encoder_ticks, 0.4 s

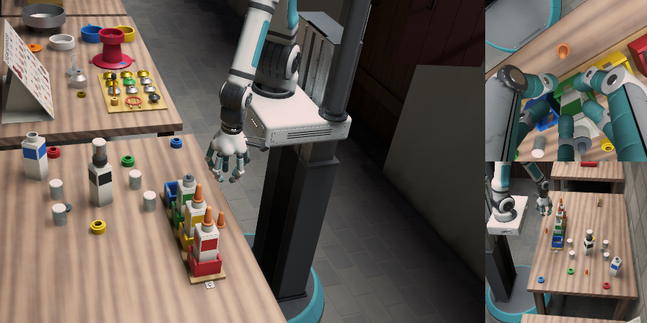R joints -46 9 145 0 26 43, 272 219 204, 0 0 -100, 100 5 0, 37, tips 0 -27 147, 25 -8 147, 15 21 146, -16 22 146, -25 -8 147. Torso joints 771. Base. Camera 737 1358 1093, -34 -75 -56, -94 34 11
1526,2145,3702,2044,2343,2542,37,0,-27,147,25,-8,147,15,21,146,-16,22,146,-25,-8,147,771,0,0,2048

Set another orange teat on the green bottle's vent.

1526,2367,3681,2048,2141,2555,38,0,-27,147,26,-8,147,16,21,147,-16,22,146,-25,-8,147,771,0,0,2048
